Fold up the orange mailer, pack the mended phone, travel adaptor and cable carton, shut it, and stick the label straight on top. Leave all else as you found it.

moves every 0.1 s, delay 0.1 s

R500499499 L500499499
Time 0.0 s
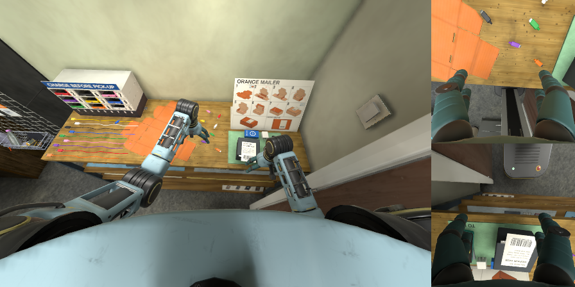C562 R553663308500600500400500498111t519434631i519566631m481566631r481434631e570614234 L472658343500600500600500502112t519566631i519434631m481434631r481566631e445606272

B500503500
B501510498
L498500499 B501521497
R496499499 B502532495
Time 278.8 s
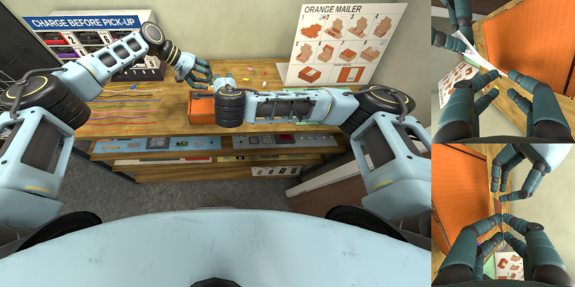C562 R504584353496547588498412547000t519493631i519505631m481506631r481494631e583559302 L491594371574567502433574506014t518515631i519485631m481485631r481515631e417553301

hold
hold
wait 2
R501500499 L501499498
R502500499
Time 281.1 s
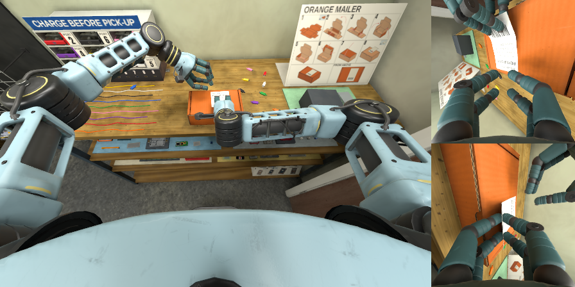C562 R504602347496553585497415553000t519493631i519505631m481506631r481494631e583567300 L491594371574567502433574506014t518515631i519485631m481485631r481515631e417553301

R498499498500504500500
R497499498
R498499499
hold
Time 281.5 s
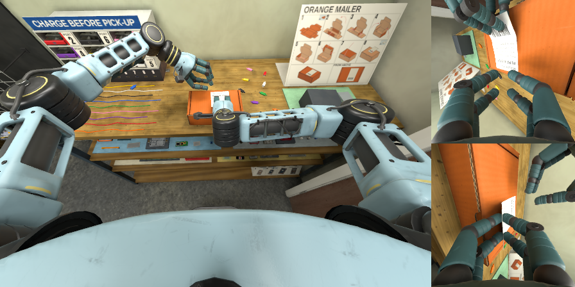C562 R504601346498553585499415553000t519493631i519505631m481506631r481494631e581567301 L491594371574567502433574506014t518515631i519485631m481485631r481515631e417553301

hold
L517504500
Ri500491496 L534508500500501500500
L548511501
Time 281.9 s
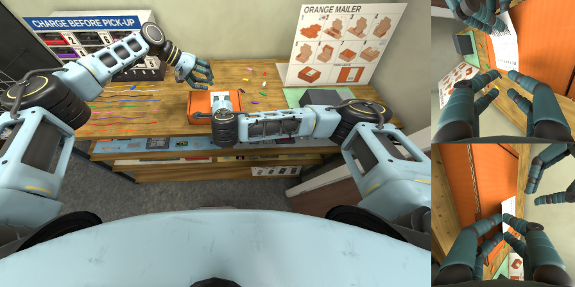C562 R504601346499553585499415553000t519493631i519505631m481506631r481494631e581567301 L492594371574567502433574506014t518515631i519485631m481485631r481515631e418553301

L550512500500501500500
L539514500
L525515499
L511513499
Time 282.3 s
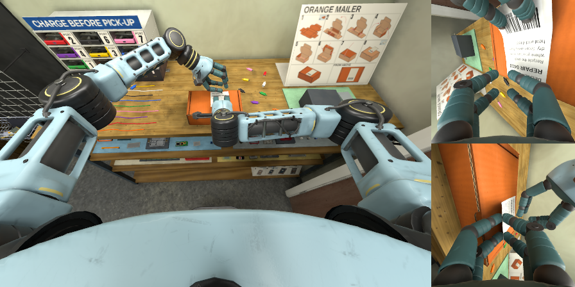C562 R504601346499553585499415553000t519493631i519505631m481506631r481494631e580567301 L507598372574567500433574506014t518515631i519485631m481485631r481515631e430556304

L501509499
L491504498
R500499499499500500500t500504498i500493497m500493497r500507497 L482502498
R500499501492500499500t500501499i500498499m500498499r500502499 L474501499e483499498
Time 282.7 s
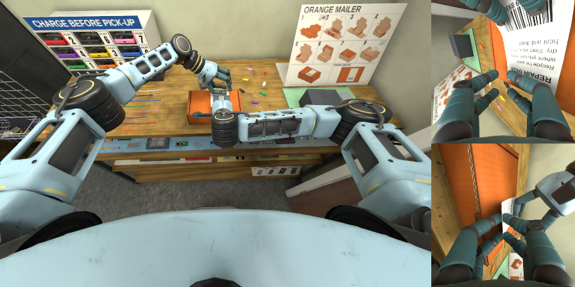C562 R504601347498553585499415553000t519493631i519505631m481506631r481494631e581567301 L509602372574567501433574506011t518512630i519485631m481485631r481515631e433558304

R500498503483499499500t500499500i500501500m500501500r500499500 L471501501t501504502e484499497
R500498505476499499500t500497500i500503500m500504500r500497500 L475501502t501505502e491498500
R500498505472499499500t500499500i500501500m500501500r500499500 L481502504t500506502
R500499506470500500500t500497500i500503500m500503500r500497500 L488502503t500507502
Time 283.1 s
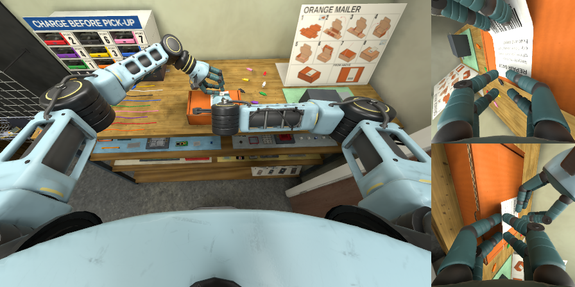C562 R504601347498565576498424565000t519491630i519506631m481507631r481492631e581566301 L501602372574567501433574506010t519511630i519485631m481485631r481515631e427557303

R500499507470500500500t500493501i500508500m500507500r500493500 Lt500508502
R500500507471500500500t500487501i500512500m500511500r500487500e486490507
R500501507472500500500t500490501i500507500m500506500r500489500 Lt500509503
R500502507472500500500t500487500i500509500m500508500r500486499 Lt500510503
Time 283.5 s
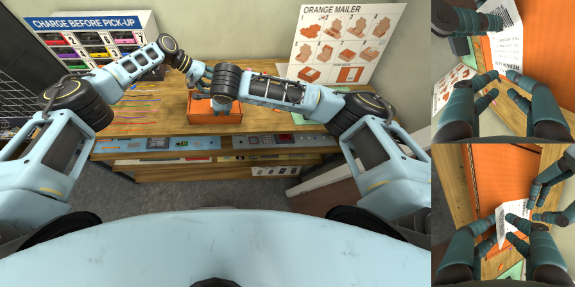C561 R504601349499587549497451587012t519484631i519513632m481514631r481486631e578563303 L499602374575567501433574506010t519512630i519485631m481485631r481515631e427557304

R500502505471500501500t500487500i500507500m500506500r500488499
R500503503471499503500t500486500i500507500m500507500r500487499 Lt499511503
R500503500472499504500t500488500r500489500 Lt499512503
R500503496473499504500 Lt499513503
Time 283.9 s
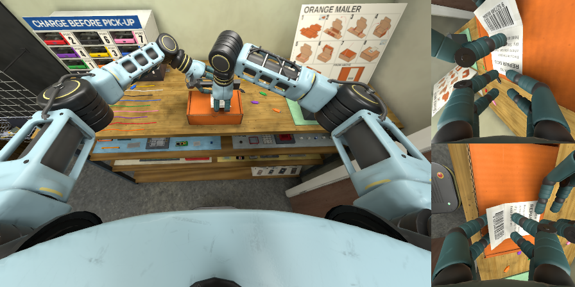C562 R504602350498598518498482598032t519474630i519522632m481522631r481475630e572561305 L499602373574567500433574506010t519512630i519485631m481485631r481515631e427557303

R501502492475499503500t500502500i500494499m500494499r500500501
R501501488482499502500t500511499i500491497m500491497r500509499 Lt499513503
R501503484t500512499i500491497m500490497r500513499 Lt500513503
R501504482496500499500 Lt500513503
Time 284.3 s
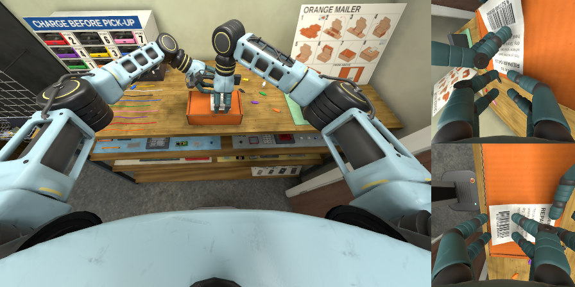C562 R504602348493599489497511599032t519471630i519519631m481521630r481473630e565561306 L499602373574567501433574506012t518513630i519485631m481485631r481515631e427557303

R501504480499500498500t500500501i500508501m500505501r500498501
R501502486m500510503 Lt500514503
R500502492i500508502m500512503
Ri500504501m500509503
